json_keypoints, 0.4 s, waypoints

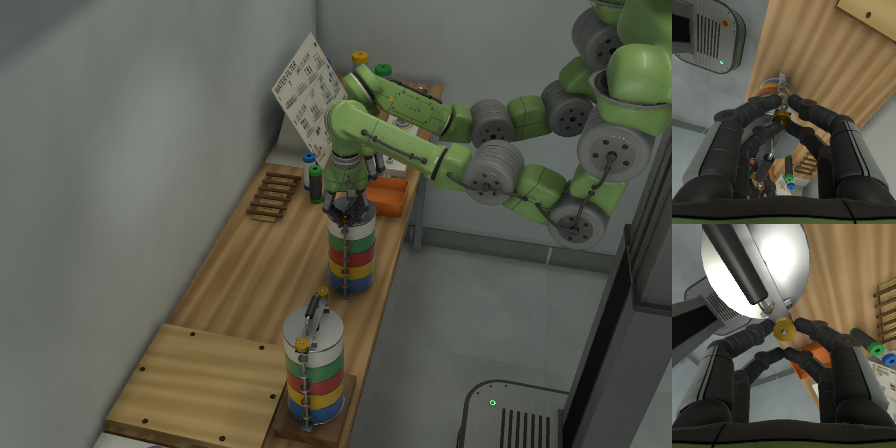R 565 -79 259, 0 0 -100, 91 -42 0, 20, tips 18 -17 147, 18 19 147, -18 6 143, -18 -7 143. L 568 85 272, 2 -3 -100, 94 34 1, 6, tips 19 11 147, 18 -10 146, -18 -10 146, -18 11 146. Base. Camera 293 1244 1224, 19 -75 -63, -97 -24 -1
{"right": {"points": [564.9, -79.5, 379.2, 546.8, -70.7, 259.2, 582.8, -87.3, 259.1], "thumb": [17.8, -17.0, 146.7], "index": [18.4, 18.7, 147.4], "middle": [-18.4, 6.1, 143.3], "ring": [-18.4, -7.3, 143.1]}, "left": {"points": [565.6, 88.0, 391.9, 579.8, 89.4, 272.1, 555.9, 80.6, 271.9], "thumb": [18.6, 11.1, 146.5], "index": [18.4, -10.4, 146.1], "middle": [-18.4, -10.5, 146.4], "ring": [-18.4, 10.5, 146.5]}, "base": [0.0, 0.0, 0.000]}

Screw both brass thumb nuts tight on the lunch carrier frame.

{"right": {"points": [570.0, -85.1, 378.0, 544.9, -79.6, 258.1, 593.7, -89.7, 257.8], "thumb": [17.9, -23.3, 146.8], "index": [18.4, 24.5, 147.6], "middle": [-18.4, 14.9, 144.4], "ring": [-18.4, -16.3, 144.3]}, "left": {"points": [566.8, 86.7, 372.2, 578.9, 91.2, 252.2, 554.6, 82.0, 252.2], "thumb": [18.6, 11.2, 146.5], "index": [18.4, -10.8, 146.2], "middle": [-18.4, -14.3, 149.4], "ring": [-18.4, 15.9, 148.6]}, "base": [-0.2, 0.5, 0.000]}
